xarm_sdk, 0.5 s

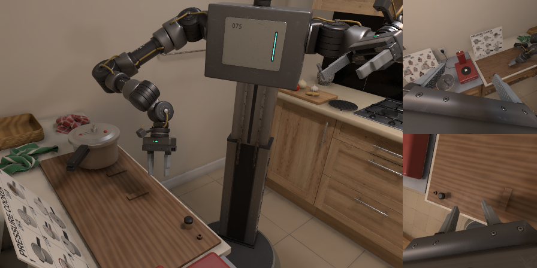R 462 -206 992, 43 18 -88, -3 -98 -22, 52. L 519 280 1425, 59 -62 -51, -80 -52 -30, 110. Base. Camera 1240 214 1584, -84 -30 -45, -35 93 5
right.set_servo_cartesian([461.9, -206.4, 992.2, -166.2, -24.6, -7.6])
right.set_gripper_position(400)
left.set_servo_cartesian([519.4, 280.2, 1424.5, -149.6, -53.4, -82.4])
left.set_gripper_position(850)
base.move(0.0, 0.0, 0.0)

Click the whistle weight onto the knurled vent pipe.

right.set_servo_cartesian([495.9, -119.4, 971.9, -175.5, -34.5, 15.3])
right.set_gripper_position(408)
left.set_servo_cartesian([519.5, 280.1, 1424.7, -149.6, -53.5, -82.5])
